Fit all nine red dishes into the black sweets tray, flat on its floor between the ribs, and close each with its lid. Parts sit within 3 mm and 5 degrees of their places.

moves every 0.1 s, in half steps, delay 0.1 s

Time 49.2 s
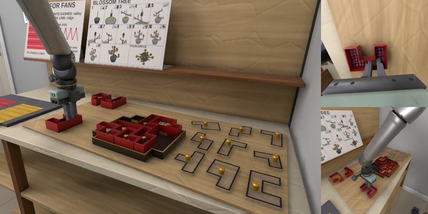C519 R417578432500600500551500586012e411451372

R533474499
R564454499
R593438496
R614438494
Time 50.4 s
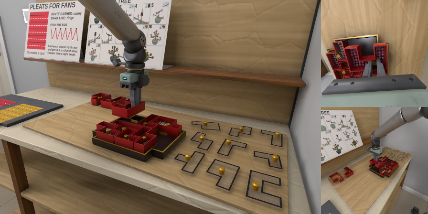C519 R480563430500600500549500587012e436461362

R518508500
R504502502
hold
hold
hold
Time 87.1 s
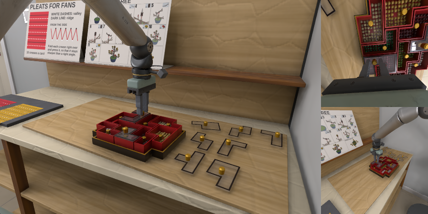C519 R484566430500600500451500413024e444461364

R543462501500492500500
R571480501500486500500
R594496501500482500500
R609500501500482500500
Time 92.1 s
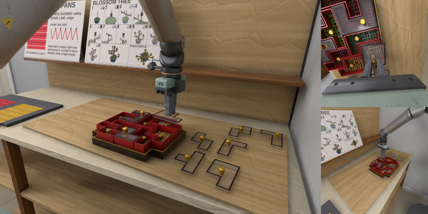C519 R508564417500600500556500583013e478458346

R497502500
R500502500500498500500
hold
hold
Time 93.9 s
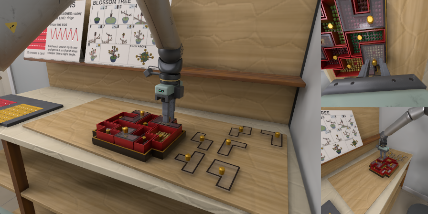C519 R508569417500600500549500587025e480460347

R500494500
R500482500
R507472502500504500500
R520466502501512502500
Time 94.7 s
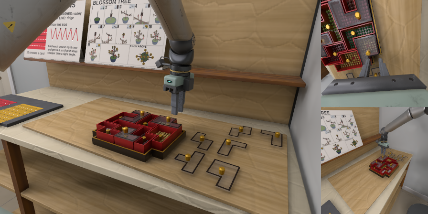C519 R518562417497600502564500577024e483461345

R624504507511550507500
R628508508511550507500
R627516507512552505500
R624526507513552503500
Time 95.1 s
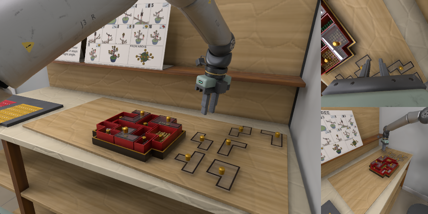C519 R545562419493599512588500548024e495474345

R612530507513548503500
R588532506511542501500
R558528504508530501500
R528520503504516499500
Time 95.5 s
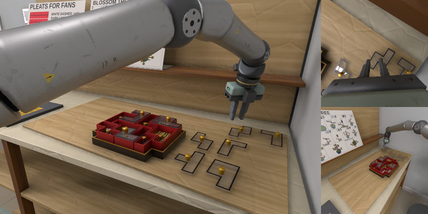C519 R568568420497598522599501513024e505493347

R511512501
hold
hold
hold
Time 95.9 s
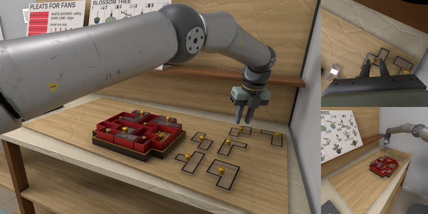C519 R572571420498597524600500506024e506498347

hold
hold
R498510501
R500520503
R501526502
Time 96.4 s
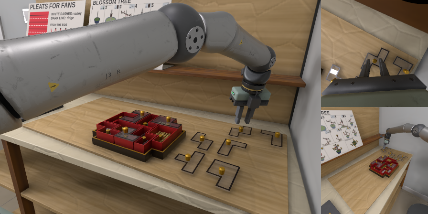C519 R572572420499597524600500506024e506498347

R500524500
R499520498
R500514500
hold
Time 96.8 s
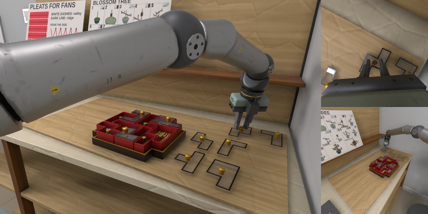C519 R572577420498597524600500506024e507501348

R500502500500500500476
hold
hold
hold
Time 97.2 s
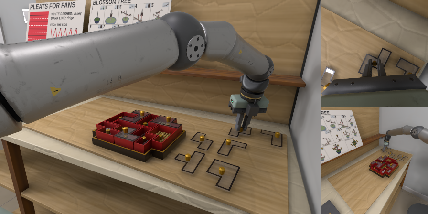C519 R572578420499597524600500506013e507501348

R498498501500502500500
R486488499500508500500
R471472496500516500500
R444448492500528500500
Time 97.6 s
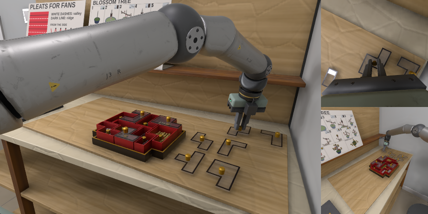C519 R570576420500597524600500502013e506498347

R417432488500536500500
R395422483500542500500
R381424481498548501500
R374444479498550501500
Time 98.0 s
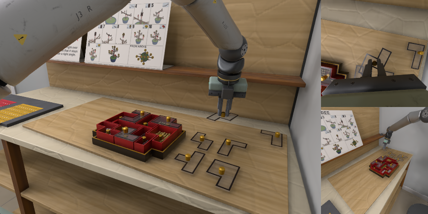C519 R551561417507597524596500473013e493470344

R371466479498548501500
R373486480498548501500
R373496480498548501500
R373502480498548501500
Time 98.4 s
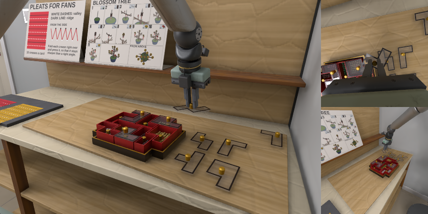C519 R523554413515597520580500440013e469450342

R373502480498550501500
R373500480498550501500
R373500480498550501500
R374500482498548501500
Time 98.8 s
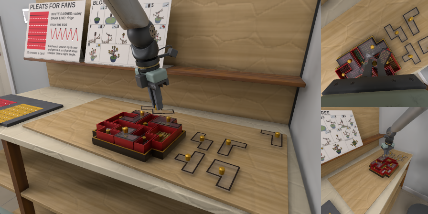C519 R495554408521597513552500415013e448442341

R374502482500548500500
R384506482500548500500
R396512484500548500500
R423526488498538501500
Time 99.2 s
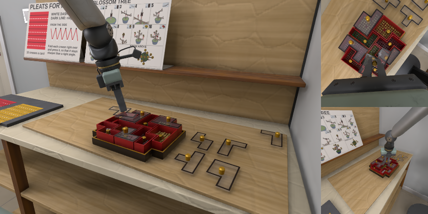C519 R469555405524597505518501402013e429439339

R450538492498526501500
R476536496500514500500
R492526499
R500516500
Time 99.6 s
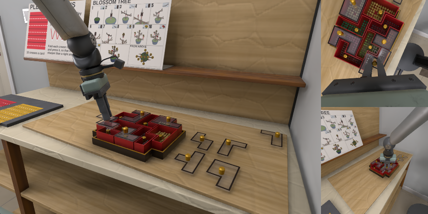C519 R459562403525597500501500400013e421442342

hold
hold
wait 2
R503506500
R503512500
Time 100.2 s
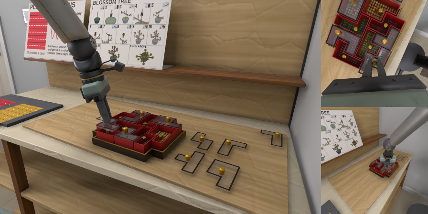C519 R459564403524597500501500400013e421443343

R500516500
R499516498
R500512500
R500508500
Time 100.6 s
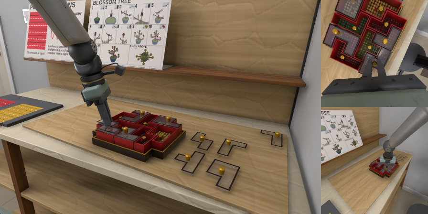C519 R460567403525597500501500400013e421444345

hold
R500502500
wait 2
R498502501500500500515
R498502501500500500511
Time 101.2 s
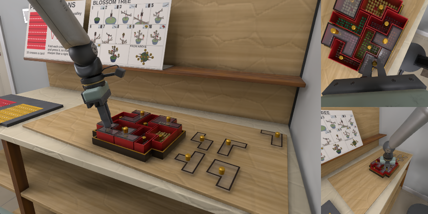C519 R460568403524597500501500400013e421445346

hold
hold
R502492499
R504480499
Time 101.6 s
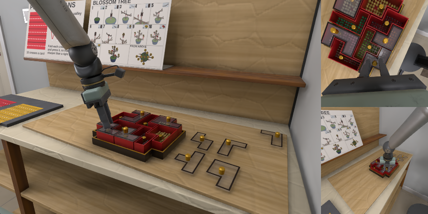C519 R459568403524597500501500400024e421445346

R518464490500500503500
R539450481501498507500
R566454469500498510500
R587472457499500511500
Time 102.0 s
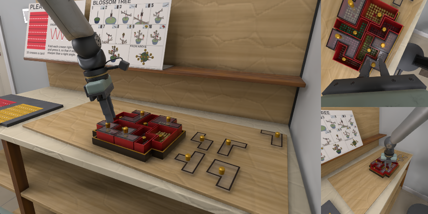C519 R464561401522598501502500400024e425441341

R600488452499500511500
R606496449499500511500
R607502448499500511500
R609512447499500511500
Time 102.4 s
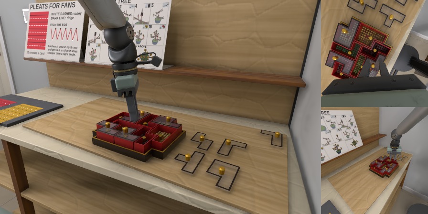C519 R485557391513599500502500400024e438438336

R607524448500500510500
R603538449500498510500
R593548455500498510500
R572552464499500508500
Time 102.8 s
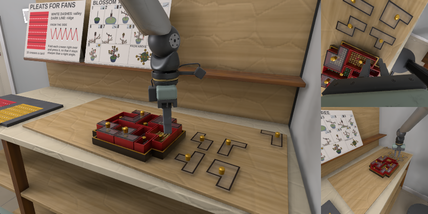C519 R508562379505600500503500400024e454441337

R548542476499500506500
R524528488500500503500
R507514496
hold
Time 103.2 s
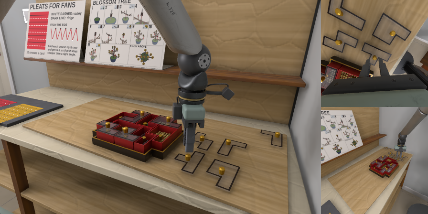C519 R519571374500600500503500400024e466447340

R500502500
hold
R500500500
hold
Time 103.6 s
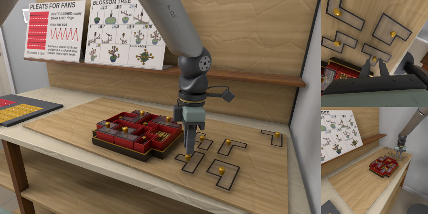C519 R520572374500600500503500400024e467448341

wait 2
R500510500
R499520498
R499526498
R500524500
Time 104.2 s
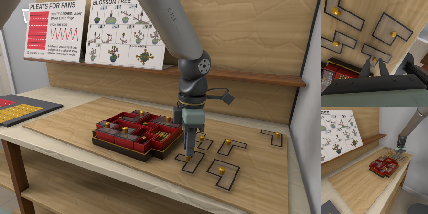C519 R520574374500600500503500400024e467449342

R500520500
R500514500
hold
R500502500500500500476
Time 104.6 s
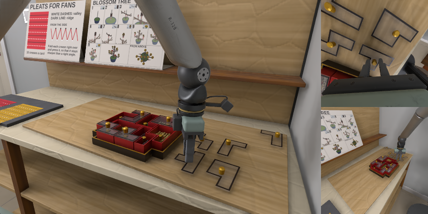C519 R519578374500600500503500400024e469451343

hold
hold
hold
hold
R500490500
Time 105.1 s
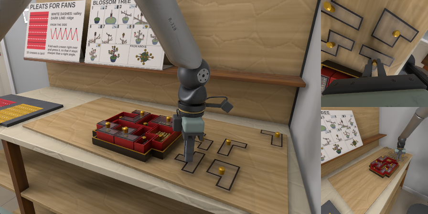C519 R520578374500600500503500400013e469451343

R498474501500498500500
R491450508500488500500
R477432516500474500500
R453422531500452500500
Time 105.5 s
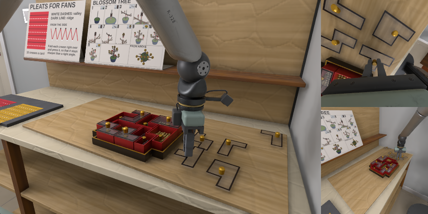C519 R519573374500600500507500400013e467448341

R432424546500434500500
R415444557500424500500
R407466563498422501500
R406484565498422501500
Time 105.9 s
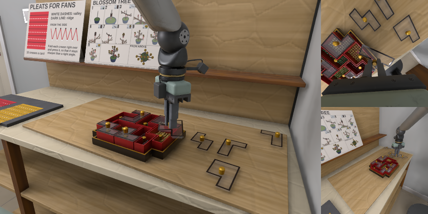C519 R505557384500600500551500414013e457440334

R404496566500422500500
R404506563500422500500
R410514561500422500500
R427528550501430502500
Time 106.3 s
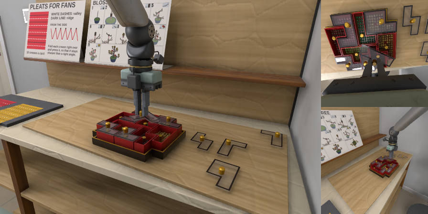C519 R484556398500600499591499458013e451440336

R445540537501442502500
R467536522501464502500
R485524510500486500500
R497512503500496500500
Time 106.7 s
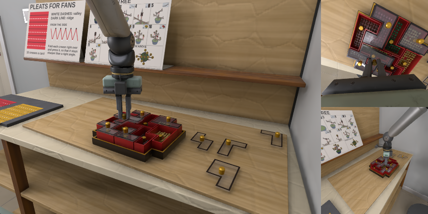C519 R471563406500600500600500499013e451443342

hold
hold
hold
hold
R500506500
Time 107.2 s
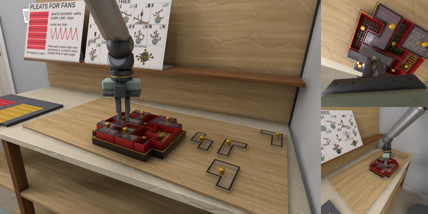C519 R471564407500600500600500501013e452444343

R500514500
R502518499502502499500
R502516499
R500512500
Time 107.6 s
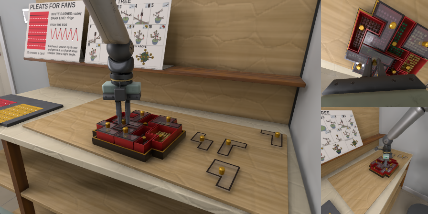C519 R471567406500600500600500500013e452445344

R500508500
R500504500
hold
hold
R500504500500500500514
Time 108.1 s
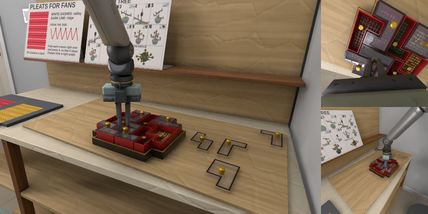C519 R471568406500600500600500500013e452446345

R500504500500500500511
R500502500
hold
R500492500
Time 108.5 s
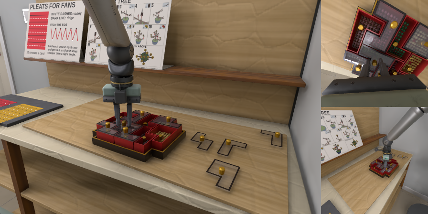C519 R471569406500600500600500500024e452446345

R500482500
R507468499500502500500
R518458500503506500500
R544462503506512501500
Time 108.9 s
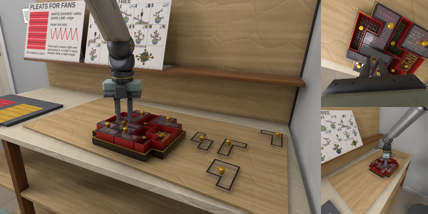C519 R472564406500600501600500499024e452444343

R574480502507520499500
R601494503510524500500
R613500503512526498500
R622500503512526498500
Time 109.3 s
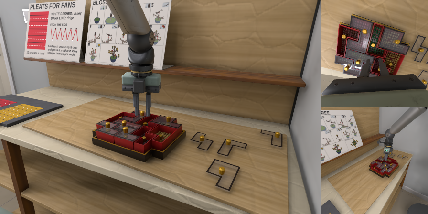C519 R490560407501600507599500484024e457443340

R622500503510526497500
R625500504512526495500
R623500502512528495500
R623500502511528494500
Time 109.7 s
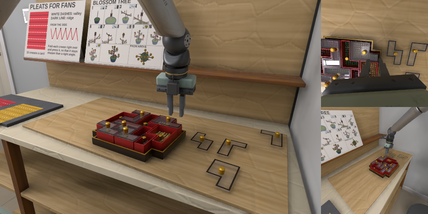C519 R517560408505599515593500464024e467448341

R622500503511526494500
R622504503511526494500
R623508502511526494500
R622512503509526492500
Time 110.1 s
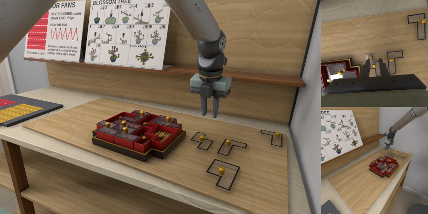C519 R544560408513597520584500446024e479456342

R622516503509528492500
R623520505509528492500
R622522503508526491500
R620524505510526490500
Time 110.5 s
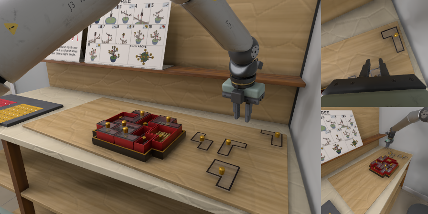C519 R571564409522595523571500430024e491469346

R619524503510526490500
R606522503508526491500
R583518504505522491500
R555514504504516492500
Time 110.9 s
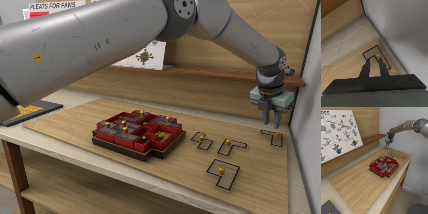C519 R595569409532592523556500417024e502489348

R528510503
R510504502502504499500
hold
hold
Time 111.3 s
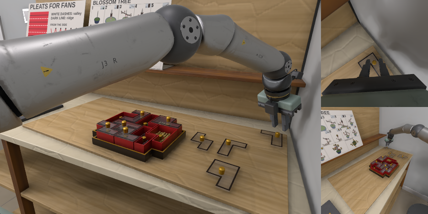C519 R601571410536591522551500414024e505498349

hold
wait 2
R500510503
R500520503
R500526503
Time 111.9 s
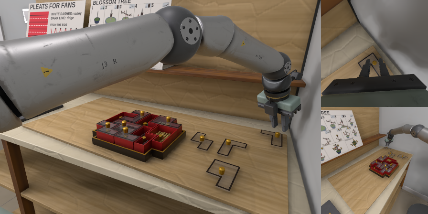C519 R601572410536591522551500414024e505499349

R500526500
R500522500500498500500
R500514500
R500506500
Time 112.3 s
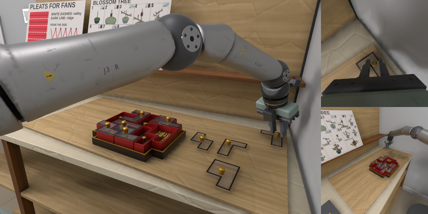C519 R601577410536591522552500415024e506502349

R500504500500500500476
hold
hold
hold
R497498500500498500500
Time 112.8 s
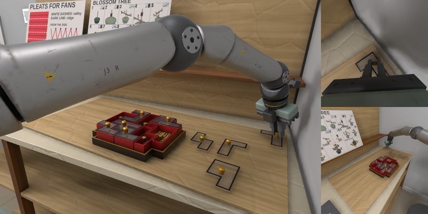C519 R601577410536591522552500415013e506502349

R487488500500486500500
R473472502500470500500
R443446503500446500500
R414426506500426500500
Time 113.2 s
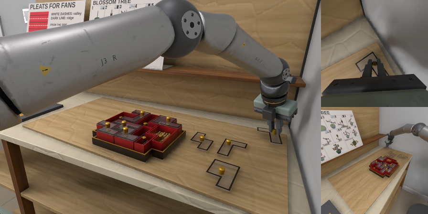C519 R596573410532591527565500424013e505496348

R391414506500414500500
R381424507498410501500
R378446509500410503500
R377470508500408503500
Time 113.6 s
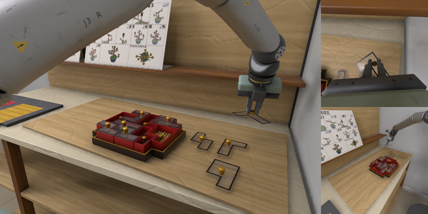C519 R572557412510591541598499479013e502473335

R379488507500408503500
R379496507498408501500
R380500508498410501500
R377502508498410501500e493500514
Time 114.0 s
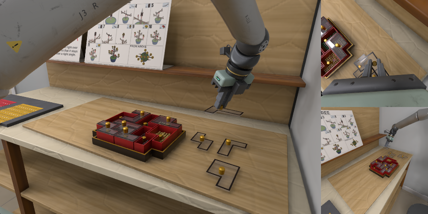C519 R546554414481591537589499546013e502467328

R379502507500408503500e489502522
R379502507500408503500e487506529
R379502507498410501500e484508534
R378502509498410501500
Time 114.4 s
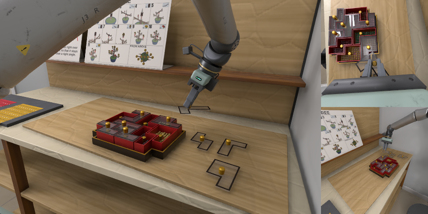C519 R519554415461591517539500592013e500467332

R381506507500410500500
R389514506500414500500
R406528505499422498500
R431540505497434500500
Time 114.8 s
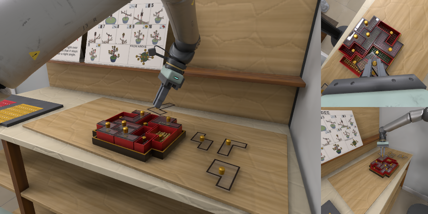C519 R494556417459591489473500596013e494469341

R461534503498458501500
R484524503501482502500
R497512500
hold
